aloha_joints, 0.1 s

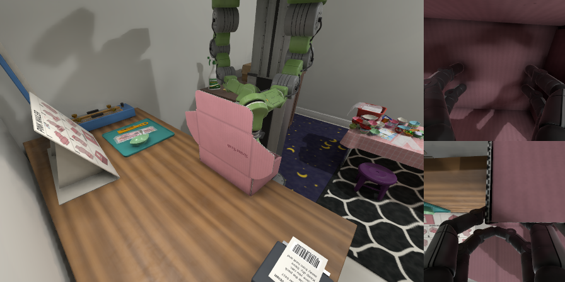R joints -62 -32 62 66 -26 -86 4, 458 83 858, 82 -4 -57, 3 100 -3, 10, tips 18 -10 144, 18 16 144, -18 5 141, -18 -5 141. L joints 9 -26 73 52 41 -121 -59, 474 258 797, 1 0 -100, 2 100 0, 93, tips 18 54 147, 18 -55 147, -18 -54 146, -18 54 147. Torso joints 695. Base. Camera 964 565 1287, -59 -60 -54, -71 71 -1
[0.160, -0.457, 1.282, 0.900, 0.723, -2.104, -1.027, 0.74, 0.018, 0.054, 0.147, 0.018, -0.055, 0.147, -0.018, -0.054, 0.146, -0.018, 0.054, 0.147, -1.078, -0.565, 1.077, 1.156, -0.462, -1.506, 0.063, 0.08, 0.018, -0.010, 0.144, 0.018, 0.016, 0.144, -0.018, 0.005, 0.141, -0.018, -0.005, 0.141, 0.695, 0.000, 0.000, 0.000]

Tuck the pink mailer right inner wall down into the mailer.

[0.159, -0.449, 1.259, 0.894, 0.709, -2.083, -1.037, 0.62, 0.018, 0.054, 0.146, 0.018, -0.048, 0.148, -0.018, -0.055, 0.147, -0.018, 0.053, 0.148, -1.063, -0.598, 1.077, 1.193, -0.467, -1.459, 0.079, 0.00, 0.019, 0.014, 0.129, 0.018, -0.020, 0.123, -0.018, -0.024, 0.122, -0.018, 0.025, 0.122, 0.695, 0.000, 0.000, 0.000]
